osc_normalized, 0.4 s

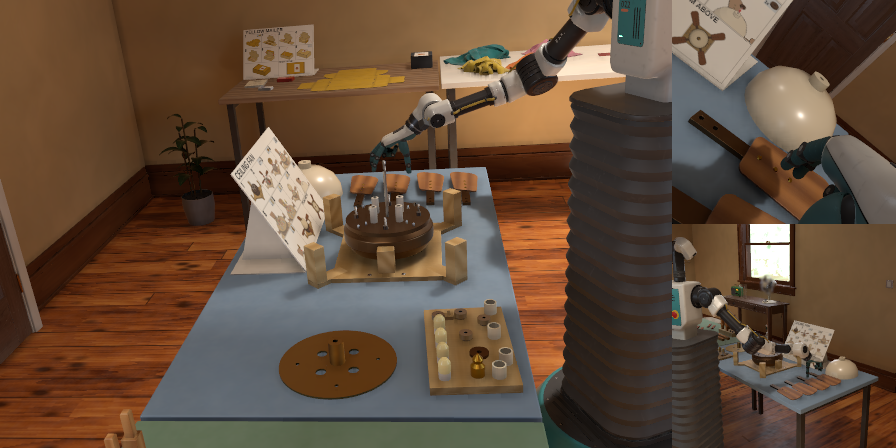R 420 -626 837, 12 -5 -99, 90 -41 14, 92, tips 15 -7 124, 24 101 125, 6 101 125, -10 40 66, -21 39 59. Base. Camera 1147 1336 1524, -24 -89 -38, -95 30 -9

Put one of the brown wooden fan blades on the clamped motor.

[-0.016, -0.015, -0.122, 0.000, 0.000, 0.000, -0.92, 0.000, 0.000, 0.000, 0.000, 0.000, 0.000, 0.000, 0.000, 0.000, 0.000, 0.000, 0.000, 0.000, 0.000, 0.000, 0.000, 0.000, 0.000]
